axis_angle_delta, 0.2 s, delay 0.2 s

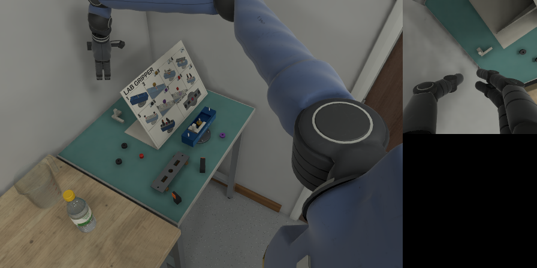R 661 -977 273, 22 -19 -96, -17 96 -23, 26, tips 0 -25 176, 15 24 178, -15 23 178. Base. Camera 313 60 1071, -4 -65 -76, -100 5 0

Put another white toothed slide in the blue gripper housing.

position: 0.7 -2.1 -10.5; rotation: 0.98 -0.09 0.17 5.3; gripper: 2.6; thumb: 0.0 0.0 0.1; index: 0.0 0.0 0.0; middle: 0.0 0.1 0.1
base: 0.0 0.0 0.0
